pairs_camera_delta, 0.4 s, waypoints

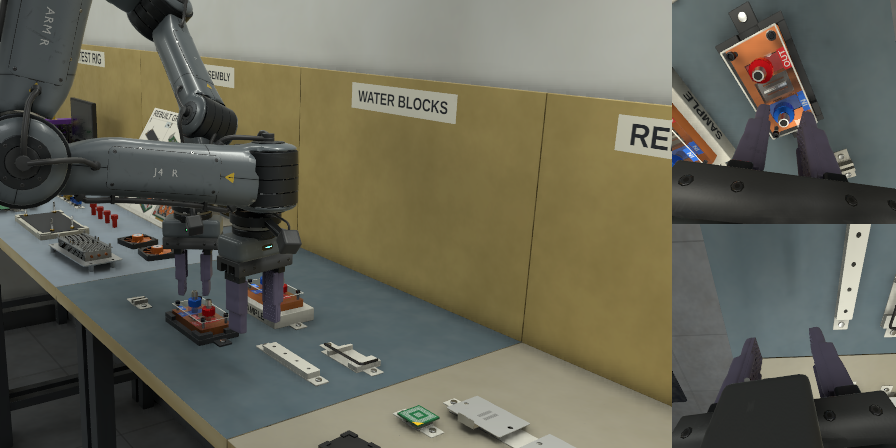R -113 130 1057, -3 97 25, 70 -16 70, 50. L -243 108 1299, -3 97 25, -100 -2 -3, 29. Base. Camera 505, 3 -97 -25

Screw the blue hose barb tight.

R: position x=+0 y=+0 z=+0 | L: position x=-3 y=-62 z=-20 rotation rx=-0.3 ry=-0.1 rz=+0.4 grip=+21 | base forward=+0 left=+0 turn_left=+0.0
